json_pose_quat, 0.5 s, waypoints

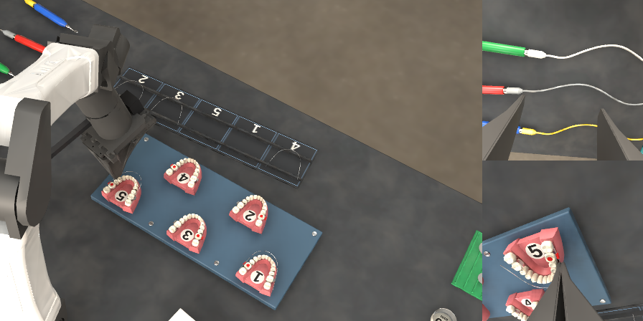R 336 -173 42, 16 -19 -97, 13 98 -17, 0. L 399 293 113, -2 -1 -100, -1 100 -1, 75. Camera 19 -637 931, 44 31 -84, 62 -79 4
{"right": {"position": [0.336, -0.173, 0.042], "rotation": [0.087, 0.056, 0.991, -0.090], "gripper": 0.000}, "left": {"position": [0.399, 0.293, 0.113], "rotation": [0.010, 0.004, -1.000, 0.005], "gripper": 0.075}}

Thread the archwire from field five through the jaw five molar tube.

{"right": {"position": [0.337, -0.168, 0.048], "rotation": [0.096, 0.058, 0.991, -0.076], "gripper": 0.015}}
